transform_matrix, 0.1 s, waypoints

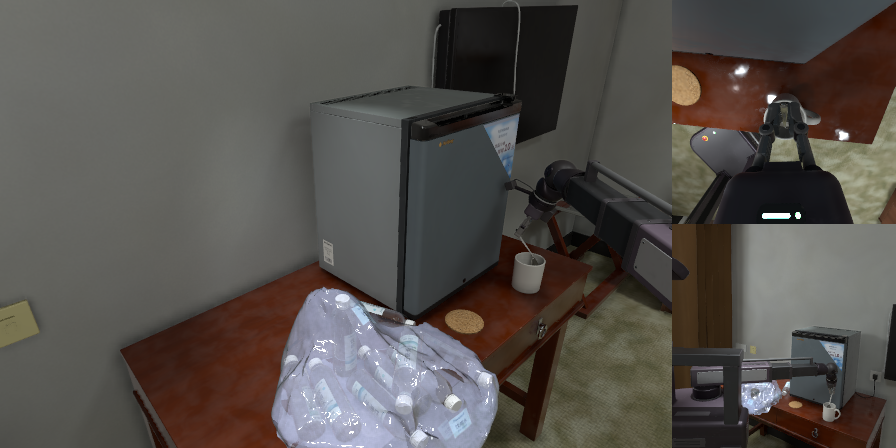R 241 -733 938, 33 -18 -92, -48 -88 0, 8. Camera 501 423 1488, 20 -88 -43, -98 -21 -4
matrix: 0.811 -0.480 0.335 0.241 -0.443 -0.877 -0.183 -0.733 0.382 0.000 -0.924 0.938; gripper: 0.008

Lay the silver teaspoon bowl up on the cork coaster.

matrix: 0.819 -0.474 0.323 0.242 -0.442 -0.880 -0.171 -0.733 0.366 -0.003 -0.931 0.986; gripper: 0.000
